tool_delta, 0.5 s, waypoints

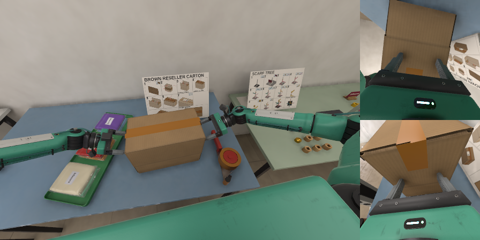R 109 557 407, -89 42 -17, -19 0 98, 90. L -251 554 337, 89 43 17, -19 0 98, 90. Base. Head -11 49. Camera 698, 0 75 66, 100 0 0

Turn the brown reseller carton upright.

R563496483477515441500 L438501480479483561500 B500500500
